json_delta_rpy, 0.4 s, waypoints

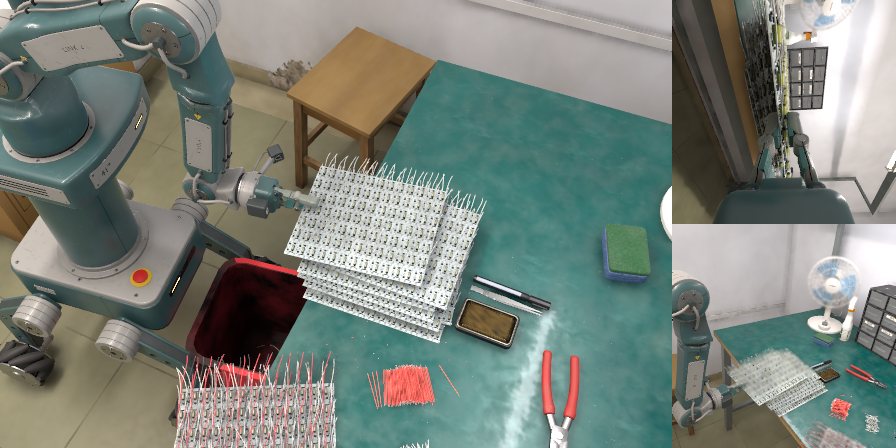R 527 0 44, 100 1 0, 0 -1 100, 6. Base. Camera 799 -645 975, -19 54 -82, 95 30 -3

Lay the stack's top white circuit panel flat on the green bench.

{"arm": {"position": {"x": 2.3, "y": 3.5, "z": 12.8}, "rotation": {"roll": 0.2, "pitch": 0.1, "yaw": 0.0}, "grip": 0.00}, "base": {"forward": -0.1, "left": 0.0, "turn_left": 0.0}}
